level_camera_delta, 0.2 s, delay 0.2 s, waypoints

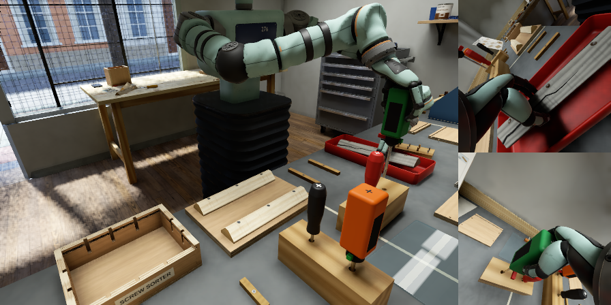R 359 186 561, 11 99 5, 40 0 -92, 37, tips 8 16 104, 19 63 105, 4 67 105. L 502 417 800, -1 100 0, 81 0 58, 42, tips 13 -11 104, 18 -65 105, 3 -66 105. Base. Camera 1251, -2 43 90, 100 5 0

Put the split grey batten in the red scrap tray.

R502498496499500499485t503524493i498483495m500491497 L499517501499501499485t502470492i499519495m500511497 B500500500
